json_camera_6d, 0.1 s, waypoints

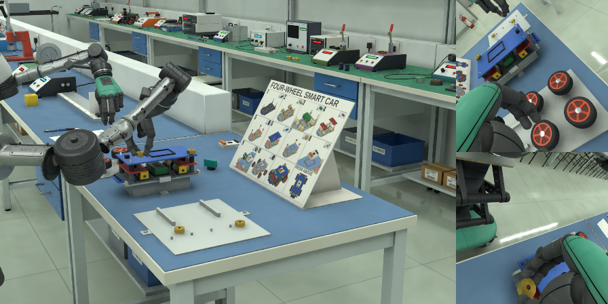R -224 -3 1652, 1 96 27, -88 -12 46, 17, tips 15 30 124, 24 62 125, 7 62 125, -10 42 56, -22 42 51. L -389 -104 2046, 1 96 27, -45 -24 86, 31, tips 15 -23 124, 24 -70 125, 6 -70 125, -10 -40 66, -22 -39 60. Base. Camera 583, -1 -96 -27
{"right": {"position": [-0.224, -0.003, 1.652], "rotation": [-0.479, 0.247, -0.842, -0.878, -0.119, 0.464], "gripper": 0.017, "thumb": [0.015, 0.030, 0.124], "index": [0.024, 0.062, 0.125], "middle": [0.007, 0.062, 0.125], "ring": [-0.010, 0.042, 0.056], "little": [-0.022, 0.042, 0.051]}, "left": {"position": [-0.389, -0.104, 2.046], "rotation": [-0.894, 0.124, -0.430, -0.448, -0.236, 0.862], "gripper": 0.031, "thumb": [0.015, -0.023, 0.124], "index": [0.024, -0.070, 0.125], "middle": [0.006, -0.070, 0.125], "ring": [-0.010, -0.040, 0.066], "little": [-0.022, -0.039, 0.060]}, "base": [0.000, 0.000, 0.000]}

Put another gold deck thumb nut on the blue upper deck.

{"right": {"position": [-0.245, -0.022, 1.682], "rotation": [-0.201, 0.266, -0.943, -0.980, -0.046, 0.196], "gripper": 0.003, "thumb": [0.016, 0.045, 0.119], "index": [0.023, 0.054, 0.123], "middle": [0.006, 0.054, 0.123], "ring": [-0.010, 0.043, 0.056], "little": [-0.021, 0.042, 0.051]}, "left": {"position": [-0.389, -0.105, 2.046], "rotation": [-0.897, 0.128, -0.423, -0.442, -0.236, 0.865], "gripper": 0.031, "thumb": [0.015, -0.023, 0.124], "index": [0.024, -0.070, 0.125], "middle": [0.007, -0.070, 0.125], "ring": [-0.010, -0.041, 0.065], "little": [-0.021, -0.039, 0.059]}, "base": [0.001, 0.000, 0.000]}
